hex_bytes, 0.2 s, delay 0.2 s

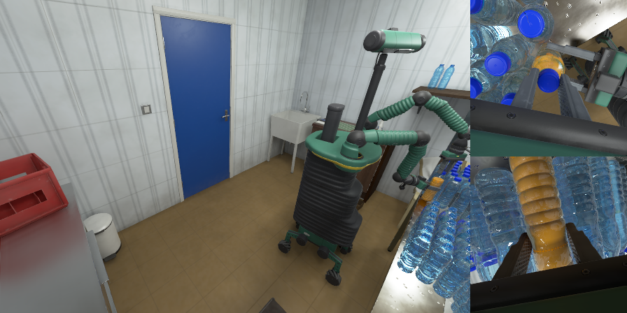R 1358 776 1070, 97 24 -4, 4 0 100, 52. L 1360 660 1069, 0 100 0, -100 0 4, 30. Base. Camera 891, 1 47 88, 100 -2 0

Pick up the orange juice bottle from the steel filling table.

8008008008008008009997F87FC8038067FAD41FFF800800800
